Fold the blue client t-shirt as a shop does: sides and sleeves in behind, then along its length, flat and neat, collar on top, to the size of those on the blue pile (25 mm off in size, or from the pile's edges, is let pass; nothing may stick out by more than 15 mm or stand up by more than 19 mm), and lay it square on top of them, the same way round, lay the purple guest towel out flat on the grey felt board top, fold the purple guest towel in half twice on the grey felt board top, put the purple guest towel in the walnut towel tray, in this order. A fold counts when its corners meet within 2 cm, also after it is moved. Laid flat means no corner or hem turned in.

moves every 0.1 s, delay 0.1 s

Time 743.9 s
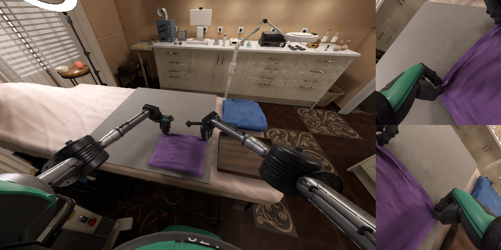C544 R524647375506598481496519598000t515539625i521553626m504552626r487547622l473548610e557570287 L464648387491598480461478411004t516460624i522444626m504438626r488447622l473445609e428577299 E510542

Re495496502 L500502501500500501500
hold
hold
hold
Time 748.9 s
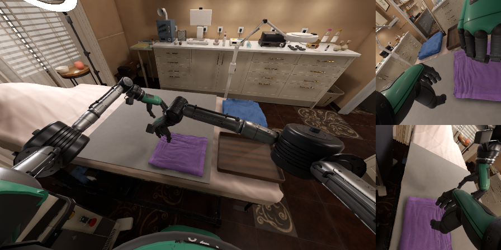C544 R471610345506600495424508564040t515519624i521574625m504574625r487575622l473577610e562559291 L460611387509600501403509476040t515480624i521426625m504425625r487425622l473423609e417566302 E510542

R466491492499491499500e470486504 L499489497500510499500
R471493493499493499500e472492501 L499490498500509499500
R478494495499495499500 L500492499500506500500
R484496496500496500500 L501495499500504500500
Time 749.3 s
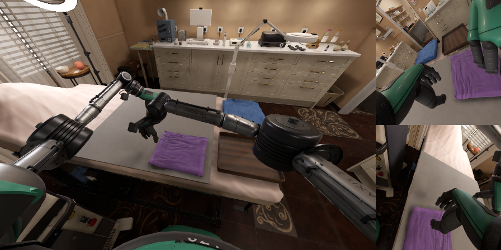C544 R457607342509599494417510555040t515519624i521574625m504574625r487575622l473577610e550554293 L460607386511599501401511490040t515480624i521426625m504425625r487425622l473423609e420562305 E510542

R492498498
L500499499500501500500
hold
L500500500
hold
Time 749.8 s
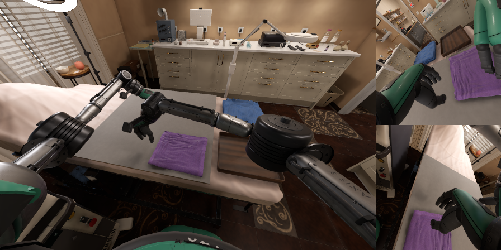C544 R454606342509599495415510552040t515519624i521574625m504574625r487575622l473577610e546553293 L460606386511599501401511493040t515480624i521426625m504425625r487425622l473423609e421561305 E510542

hold
hold
R500503500e498510499 L500504500e501507500
R500510500e498523498 L500511500e502517500
R500519500499500500500e498535498 L501519500e503527501
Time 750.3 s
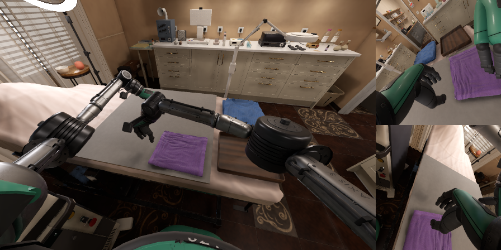C544 R454607341509599495415510552040t515519624i521574625m504574625r487575622l473577610e546553293 L459607386511599501401511493040t515480624i521426625m504425625r487425622l473423609e421561305 E510542

R500524500e498539498 L500524500e502531501
R500527500e497539498 L500528500499500500500e502532501
R500524500e498535500 L500524500e501530501
R500521500e499532501 L500521500e500529501
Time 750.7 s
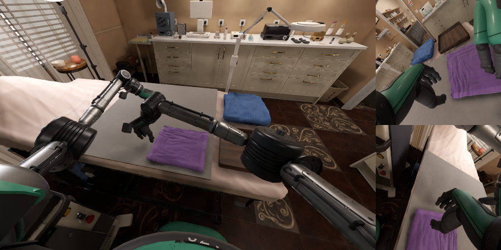C545 R454608339509599494415511552040t515519624i521574625m504574625r487575622l473577610e544560289 L459609383511599500401511492040t515480624i521426625m504425625r487425622l473423609e422564303 E510542

R500519500e499530502 L500519500e498529501
R500520500e499530502 L500520500e498529501
R500520499e500530502 L501520500e498529501
R500519500e499529502 L500520500e498529501
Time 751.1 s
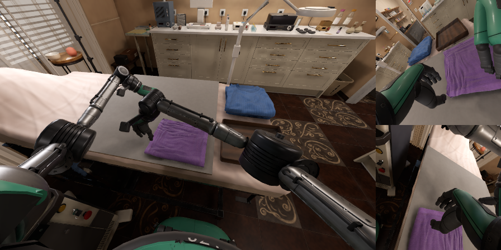C547 R453607336509599494415511552040t515519624i521574625m504574625r487575622l473577610e544563286 L458607380511599500401511492040t515480624i521426625m504425625r487425622l473423609e421566300 E510542

R500520500e499530502 L500520499e498529501
R499519500e499530502 L500519499e498529501
R500519499e498531502 L500519500e498529502
R500517499e498532502 L500517500e498529502
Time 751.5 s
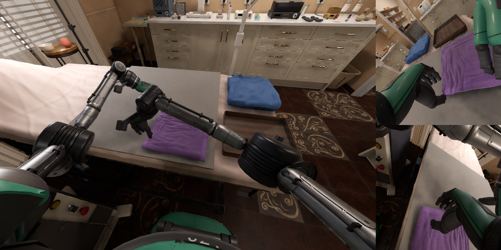C549 R452606332509599494415511552040t515519624i521574625m504574625r487575622l473577610e543566283 L458606376511599500401511492040t515480624i521426625m504425625r487425622l473423609e419568296 E510542

R500513500e498531503 L500512500e497529502
R500505500501500500500e496521501 L500504500501500500500e499519502
Re497509499
hold
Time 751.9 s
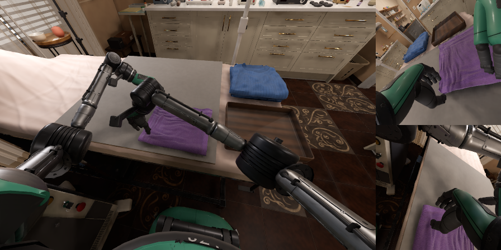C551 R452601328509599494415510552040t515519624i521574625m504574625r487575622l473577610e541569280 L457601372511599501401511492040t515480624i521426625m504425625r487425622l473423609e418571293 E510542

hold
hold
hold
L500503500500500498500
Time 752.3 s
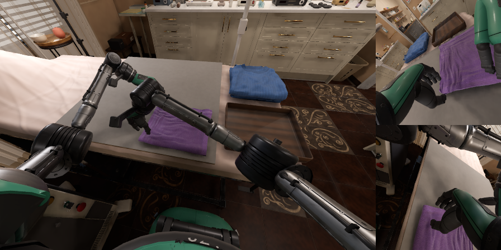C551 R452602328509599495415510552040t515519624i521574625m504574625r487575622l473577610e541570280 L457602373511599501401511492040t515480624i521426625m504425625r487425622l473423609e418571293 E510542

R500500500 L499504500500501495500
L498506500500502492500
L498508500500502489500
L497511500501502486500
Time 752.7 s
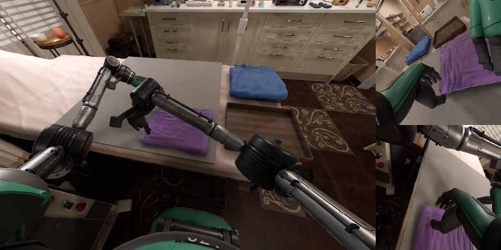C551 R452602328509599494415510552040t515519624i521574625m504574625r487575622l473577610e541570280 L457603373519598501402519494040t515480624i521426625m504425625r487425622l473423609e418572293 E510542

L497513501501503484500
L497512501501503485500
L498510500500502488500
L498508500500502491500
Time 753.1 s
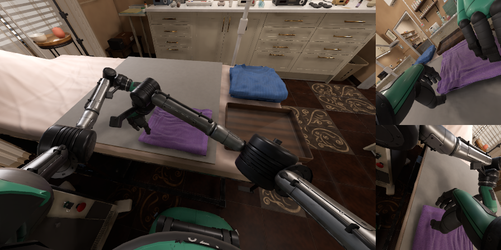C551 R452602328509599494415510552040t515519624i521574625m504574625r487575622l473577610e541570280 L456608373539592501408539498040t515480624i521426625m504425625r487425622l473423609e421572294 E510542

L499506500500501494500
L499503500500501497500
L500501500500500499500
hold
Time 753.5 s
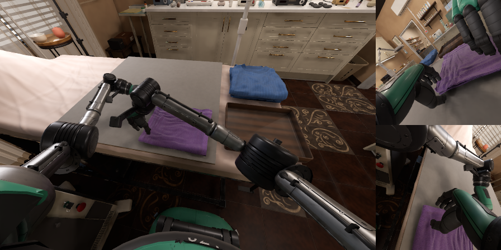C551 R452602328509599494415510552040t515519624i521574625m504574625r487575622l473577610e541570280 L456610373547588500412547500040t515480624i521426625m504425625r487425622l473423609e422571295 E510542

L500500500
hold
hold
R499502500500499500500 L501500499500500501500
R497504500500498499500e499496503 L502500499500500503500
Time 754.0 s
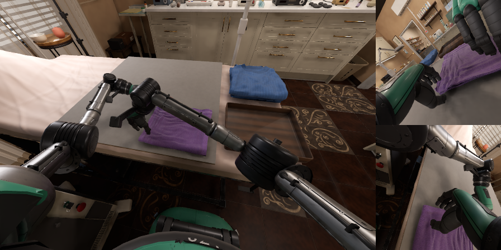C551 R452602328509599494415510552040t515519624i521574625m504574625r487575622l473577610e541570280 L456610373546589500411546499040t515480624i521426625m504425625r487425622l473423609e422570296 E510542

R495507500500497499500e498493504 L503501499500501506500
R495510501499496499500e497493503 L504501499500501508500
R495512502499495499500e497492503 L506501499500501511500
R497514501499494499500e498492504 L507503498500500513500
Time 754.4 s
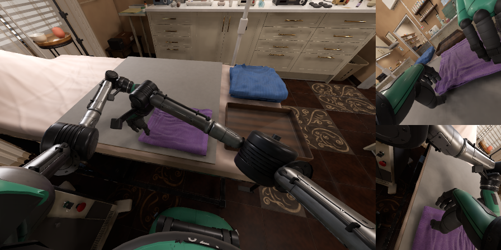C551 R450605328511599494413512548040t515519624i521574625m504574625r487575622l473577610e540567281 L457610373538592499408538500040t515480624i521426625m504425625r487425622l473423609e422571295 E510542

R499513501500495500500e501494503 L507503498500500513500
R500511500e503497502 L506502498500501511500
R501508500500498500500e503498502 L505501498500501508500
R501505500e503497502 L504501499500500505500
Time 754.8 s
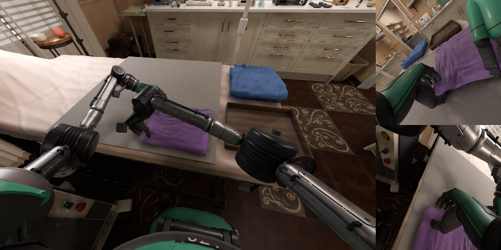C551 R449610329511599494410513543040t515519624i521574625m504574625r487575622l473577610e540565282 L459612372521598499402522501040t515480624i521426625m504425625r487425622l473423609e422572294 E510542

R501502500 L502501499500500503500
hold
hold
R500500500
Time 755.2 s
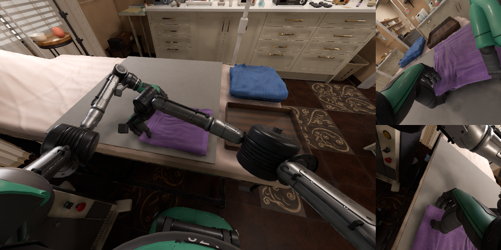C551 R449611329512599494410513542040t515519624i521574625m504574625r487575622l473577610e540564283 L460612372518598499402518501040t515480624i521426625m504425625r487425622l473423609e422573294 E510542

hold
R500501500 L500501500
R500502500e501497501 L500502500
Re502496502
hold
L500502500t500501500
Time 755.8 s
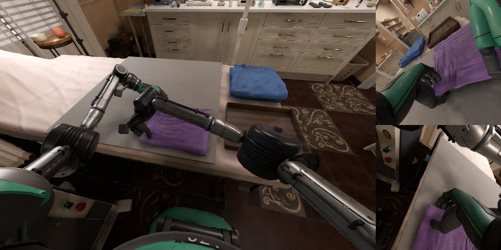C551 R449612329512599495410513542040t515519624i521574625m504574625r487575622l473577610e541563284 L460612372518598499402518501039t515480624i521426625m504425625r487425622l473423609e422573294 E510542

R500501500
Lt500501501
R500502500 L500503500
R500504500e502497501 L500505500
Ri499500501 Lt500502500
Rt501500501
